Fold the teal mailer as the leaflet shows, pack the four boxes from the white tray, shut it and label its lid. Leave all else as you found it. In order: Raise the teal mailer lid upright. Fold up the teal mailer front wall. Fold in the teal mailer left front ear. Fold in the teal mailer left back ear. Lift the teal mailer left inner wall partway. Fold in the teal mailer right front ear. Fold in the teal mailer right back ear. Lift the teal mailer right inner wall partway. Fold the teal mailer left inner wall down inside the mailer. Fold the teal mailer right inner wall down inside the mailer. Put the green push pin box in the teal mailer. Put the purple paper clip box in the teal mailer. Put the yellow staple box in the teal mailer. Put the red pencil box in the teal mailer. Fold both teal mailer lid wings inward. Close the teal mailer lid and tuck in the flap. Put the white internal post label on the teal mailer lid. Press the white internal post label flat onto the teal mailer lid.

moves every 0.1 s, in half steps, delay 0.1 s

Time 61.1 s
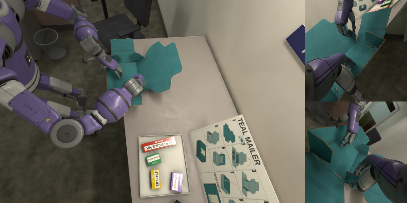C565 R497686358531595505484500599015t515532625i521564625m504560626r488562622e438630280 L450696386486599503403486520096t515512623i521394624m504394625r488393621e398653458

Rt500505500i500495500m500494500r500495500
Rt500505500i500495500m500494500r500495500 Lm500498501
Rt500505500i500495500r500495500 Lm500497501
Rt499500500i500495500m500499499r500495500
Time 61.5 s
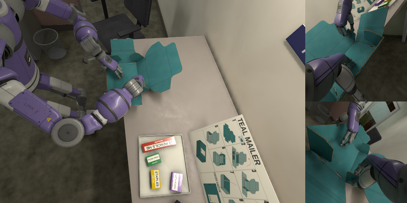C565 R497687358531595505484500599003t515537625i521558625m504553626r488556622e438631280 L451696387489599503403488523096t515512623i521394624m504396625r488393621e397653458

Rt500500499i500495500r500496500 Lm500496501
Ri500495500r500499500
Rt501514496i500496498m500495498r500498499 Lm499495501
Rt502526491i499490495m500492497r501496498
